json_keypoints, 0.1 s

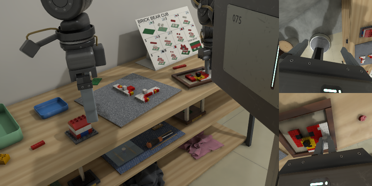R -113 -654 37, 0 0 -100, -98 -18 0, 15. L 484 -23 331, 0 0 -100, 0 -100 0, 110. Base. Camera 474 467 594, -17 -87 -47, -97 24 -8
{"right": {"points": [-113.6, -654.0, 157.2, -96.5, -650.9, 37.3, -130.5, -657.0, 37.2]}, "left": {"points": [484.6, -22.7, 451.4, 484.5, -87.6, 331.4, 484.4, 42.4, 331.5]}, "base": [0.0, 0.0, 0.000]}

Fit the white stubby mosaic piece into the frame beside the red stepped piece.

{"right": {"points": [-113.6, -654.3, 156.0, -88.1, -649.7, 36.0, -138.8, -658.8, 36.0]}, "left": {"points": [484.6, -23.2, 451.3, 484.5, -88.1, 331.3, 484.4, 41.9, 331.4]}}
